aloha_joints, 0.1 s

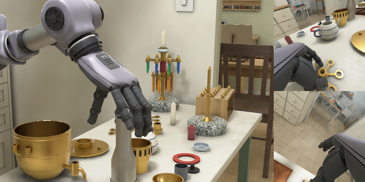R joints 25 25 86 26 -74 -2, 600 -440 270, 0 0 -100, 100 0 0, 96, tips 15 -12 123, 26 105 124, 5 106 125, -16 106 122, -40 102 103. L joints -35 12 108 46 -41 -23, 230 228 22, -8 -35 -93, -97 23 0, 17, tips 15 -24 124, 22 -69 125, 5 -44 74, -11 -40 66, -27 -38 60. Torso joints 706. Base. Camera 989 -1107 506, -45 86 -22, 88 47 1
[-0.617, 0.216, 1.880, 0.804, -0.722, -0.399, 0.18, 0.015, -0.024, 0.124, 0.022, -0.069, 0.125, 0.005, -0.044, 0.074, -0.011, -0.040, 0.066, -0.027, -0.038, 0.060, 0.441, 0.441, 1.497, 0.448, -1.299, -0.033, 1.00, 0.015, -0.012, 0.123, 0.026, 0.105, 0.124, 0.005, 0.106, 0.125, -0.016, 0.106, 0.122, -0.040, 0.102, 0.103, 0.706, 0.000, 0.000, 0.000]

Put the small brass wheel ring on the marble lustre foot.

[-0.614, 0.213, 1.872, 0.805, -0.718, -0.405, 0.13, 0.015, -0.027, 0.124, 0.022, -0.065, 0.125, 0.005, -0.043, 0.075, -0.011, -0.040, 0.067, -0.027, -0.038, 0.060, 0.441, 0.441, 1.497, 0.448, -1.299, -0.033, 1.00, 0.015, -0.012, 0.123, 0.026, 0.105, 0.124, 0.005, 0.106, 0.125, -0.016, 0.106, 0.122, -0.040, 0.102, 0.103, 0.706, 0.000, 0.000, 0.000]
